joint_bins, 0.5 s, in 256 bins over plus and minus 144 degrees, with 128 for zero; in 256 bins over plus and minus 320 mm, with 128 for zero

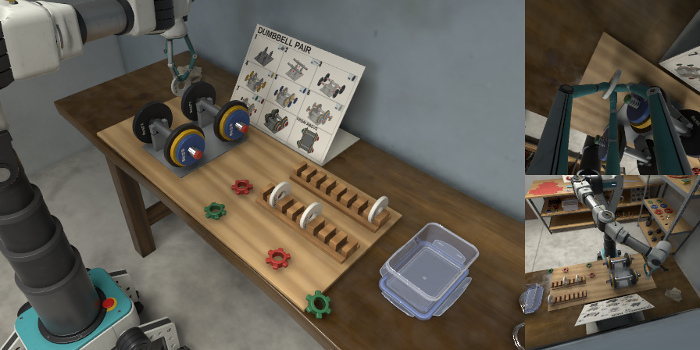R joints 82 -13 -97 31 -91 80 -45, 616 189 127, 0 0 -100, 0 -100 0, 4, tips 0 -12 199, 4 5 198, -5 5 197. Torso joints 406. Base. Camera -70 -881 797, 53 53 -66, 71 -71 0

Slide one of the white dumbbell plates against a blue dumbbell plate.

128 133 128 137 128 127 132 0 128 128 128 128 127 128 128 128 128 128 128 128 128
